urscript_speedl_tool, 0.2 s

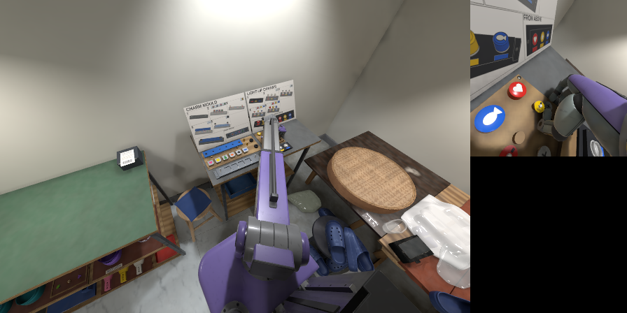R 316 813 875, 2 100 1, 88 -3 48, 4, tips 18 31 103, 18 68 105, 6 33 78, -8 30 71, -18 31 63. Base. Head -31 50. Camera 814, 0 77 64, 100 0 0

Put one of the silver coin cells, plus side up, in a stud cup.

speedl(in_tool([0.007, -0.010, -0.017, 0.00, 0.00, 0.00]), a=5)
rq_move(230)
set_thumb([0.000, -0.009, 0.001])
set_index([0.000, 0.010, 0.000])
set_middle([0.000, 0.000, 0.007])
set_ring([0.000, 0.001, 0.005])
set_little([0.000, 0.000, 0.000])
set_base([0.000, 0.000, 0.00])
set_head([0.00, 0.00])
